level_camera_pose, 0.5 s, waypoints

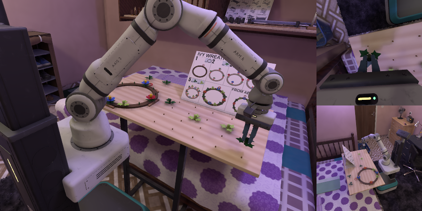R 344 409 533, 0 100 0, -76 0 65, 12. Base. Camera 506, 2 47 88, 100 -4 0
R586602383500600500424500565012 B500500500

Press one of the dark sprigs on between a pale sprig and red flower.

R551599412501600500409501541000
